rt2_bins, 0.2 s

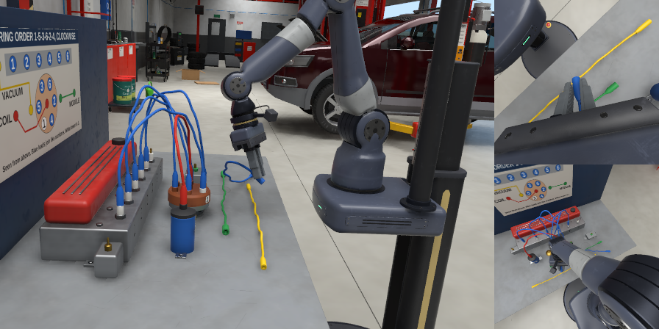R 354 128 962, -31 14 -94, 42 91 0, 14. Base. Camera 456 1227 1293, -6 -96 -27, -100 5 6

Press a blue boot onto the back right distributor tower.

0 135 114 135 122 112 164 254 128 128 128
